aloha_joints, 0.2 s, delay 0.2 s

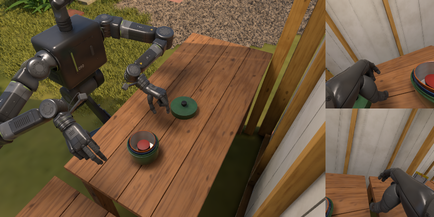R joints 33 72 -17 128 -144 73 -105, 488 -355 1087, 48 13 -87, 81 -45 38, 73, tips 15 3 124, 24 91 126, 6 91 125, -10 40 66, -22 39 60. L joints 84 24 -95 115 19 -87 111, 513 5 985, 41 -20 -89, -91 -21 -37, 36, tips 15 -12 124, 15 -82 126, 6 -44 75, -10 -40 66, -22 -39 60. Torso joints 307. Base. Camera 932 -595 1792, -38 56 -73, 84 54 -3
[1.461, 0.423, -1.651, 2.002, 0.338, -1.521, 1.936, 0.38, 0.015, -0.012, 0.124, 0.015, -0.082, 0.126, 0.006, -0.044, 0.075, -0.010, -0.040, 0.066, -0.022, -0.039, 0.060, 0.568, 1.250, -0.298, 2.242, -2.510, 1.272, -1.827, 0.76, 0.015, 0.003, 0.124, 0.024, 0.091, 0.126, 0.006, 0.091, 0.125, -0.010, 0.040, 0.066, -0.022, 0.039, 0.060, 0.307, 0.000, 0.000, 0.000]

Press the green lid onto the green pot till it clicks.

[1.423, 0.664, -1.633, 2.041, 0.407, -1.422, 1.969, 0.38, 0.015, -0.012, 0.124, 0.015, -0.083, 0.126, 0.006, -0.044, 0.075, -0.010, -0.041, 0.066, -0.021, -0.039, 0.060, 0.565, 1.250, -0.298, 2.242, -2.513, 1.270, -1.826, 0.76, 0.015, 0.003, 0.124, 0.024, 0.090, 0.126, 0.006, 0.091, 0.125, -0.010, 0.040, 0.066, -0.021, 0.039, 0.059, 0.308, 0.000, 0.000, 0.000]
